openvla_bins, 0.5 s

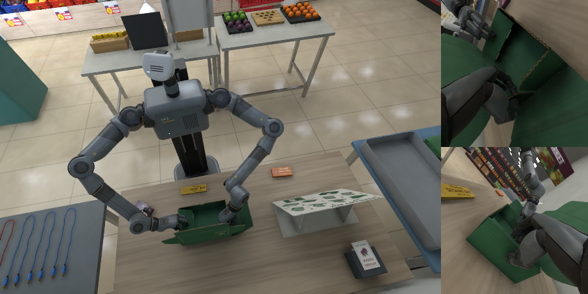R -199 400 1094, 47 56 68, 86 -46 -21, 34, tips 16 21 123, 26 72 124, 6 71 124, -13 41 60. L 46 404 1108, 29 79 54, 94 -35 1, 0, tips 17 -35 108, 24 -50 108, 6 -45 63, -14 -43 56. Base. Camera 1975, -4 -55 -83

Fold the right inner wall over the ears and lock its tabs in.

128 128 128 128 128 127 91 128 131 128 128 130 128 128 128 129 128 127 131 128 128 128 128 128 128 0 128 128 128 128 128 128 128 128 128 128 128 128 128 128 128
